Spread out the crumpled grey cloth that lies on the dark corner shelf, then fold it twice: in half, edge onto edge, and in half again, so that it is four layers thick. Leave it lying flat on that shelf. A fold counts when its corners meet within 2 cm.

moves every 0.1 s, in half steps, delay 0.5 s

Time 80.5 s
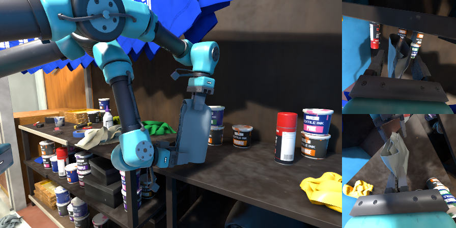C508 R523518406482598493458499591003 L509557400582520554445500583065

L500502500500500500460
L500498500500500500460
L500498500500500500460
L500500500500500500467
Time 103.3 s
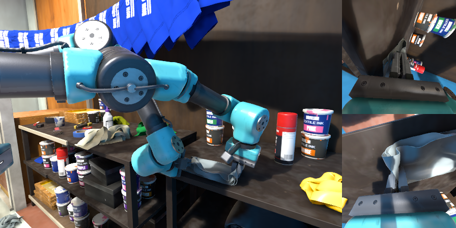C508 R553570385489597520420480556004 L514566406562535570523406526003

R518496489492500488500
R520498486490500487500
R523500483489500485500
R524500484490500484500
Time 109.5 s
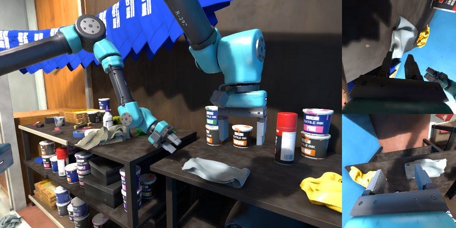C508 R539529347502600500418502557070 L506556418575557466552418477032

R495506506505492497500
R490512512511482493500
R487516518513474490500
R486520520516472487500
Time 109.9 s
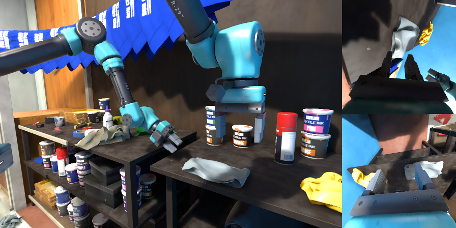C508 R537527344501600499418501557070 L506557419572558462552418474032

R484520518516472487500
R484522518516472487500
R485522521517472486500
R482522521516472485500
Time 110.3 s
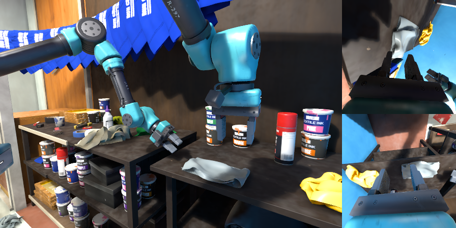C508 R535529346503600505413500550047 L506557419572558462552418474032

R483522520514472483500
R483522520516472482500
R482522521516474482500
R482522521514474480500
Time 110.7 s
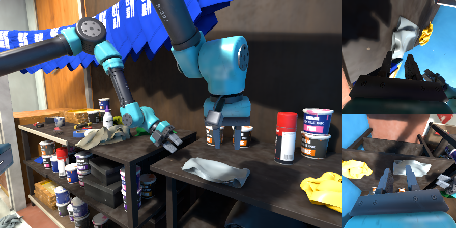C508 R532534351511598519405505530032 L506557419572558462552418474032

R482524521513474479500
R480524523513474479500
R479524524514476478500
R480524523512478476500
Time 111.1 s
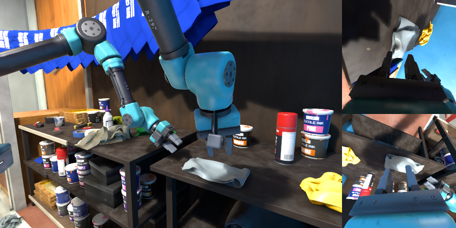C508 R528539355518593533402515510032 L506557419572558462552418474032

R483526523511478475500
R483524523511478472500
R482524524511480472500
R482524527511482472500
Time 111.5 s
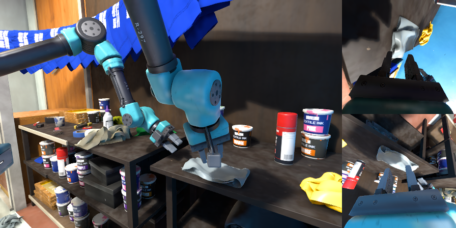C508 R524544360524585546405531493032 L506557419572558462552418474032

R483524525509482471500
R483524525508482470500
R485522527508484470500
R487522528508486470500
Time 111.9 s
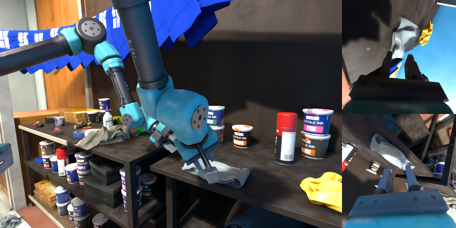C508 R520549365532575558415550481032 L506557419572558462552418474032

R488522529507488467500
R488522529506490466500
R488522529506492466500
R489520528505492467500
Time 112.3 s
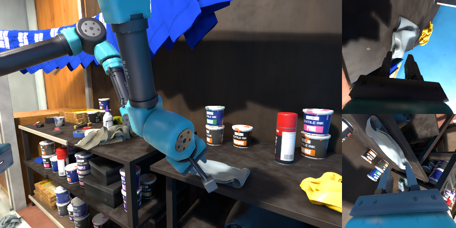C508 R517554371539563567432569474032 L506557419572558462552418474032

R491520526503494469500
R490518523505496470500
R492514519504496474500
R494510513502498483500
